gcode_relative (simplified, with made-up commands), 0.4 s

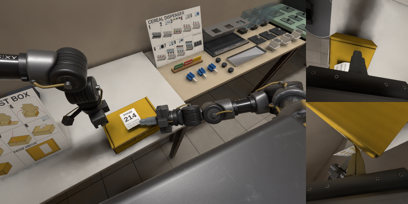R 410 -108 106, 39 88 -29, -65 4 -76, 0. L 448 47 151, 3 0 -100, 99 14 3, 0. Base. Camera 117 -29 677, 53 -23 -81, -40 -92 0

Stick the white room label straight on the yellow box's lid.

T2 G91 G1 X2.2 Y-17.9 Z-4.6
